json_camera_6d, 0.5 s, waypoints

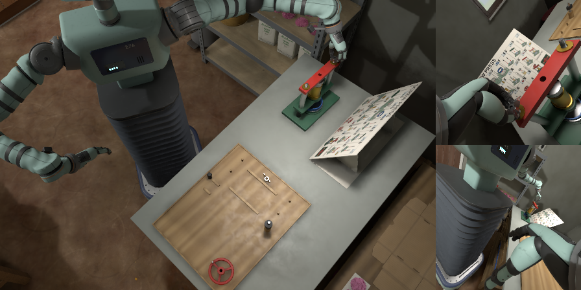R -434 45 1306, -2 21 98, 85 -51 13, 81, tips 13 -10 103, 18 89 104, 3 90 105. L 465 -346 1468, 9 45 89, -55 -72 42, 12, tips 13 -26 105, 17 -50 105, 4 -51 105. Base. Camera 1447, -6 -45 -89
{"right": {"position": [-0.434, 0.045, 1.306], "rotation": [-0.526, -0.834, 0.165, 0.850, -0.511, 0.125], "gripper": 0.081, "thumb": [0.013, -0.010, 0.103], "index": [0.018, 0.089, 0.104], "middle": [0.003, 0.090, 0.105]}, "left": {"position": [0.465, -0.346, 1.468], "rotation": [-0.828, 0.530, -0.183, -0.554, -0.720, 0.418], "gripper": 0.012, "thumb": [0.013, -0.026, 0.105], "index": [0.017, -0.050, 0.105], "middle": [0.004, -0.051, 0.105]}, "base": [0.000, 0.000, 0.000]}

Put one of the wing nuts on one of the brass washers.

{"right": {"position": [-0.434, 0.046, 1.306], "rotation": [-0.526, -0.834, 0.164, 0.850, -0.512, 0.125], "gripper": 0.081, "thumb": [0.013, -0.010, 0.103], "index": [0.018, 0.089, 0.104], "middle": [0.003, 0.090, 0.105]}, "left": {"position": [0.465, -0.343, 1.472], "rotation": [-0.829, 0.529, -0.185, -0.555, -0.732, 0.396], "gripper": 0.000, "thumb": [0.014, -0.037, 0.101], "index": [0.017, -0.045, 0.103], "middle": [0.004, -0.047, 0.103]}, "base": [0.000, 0.000, 0.000]}
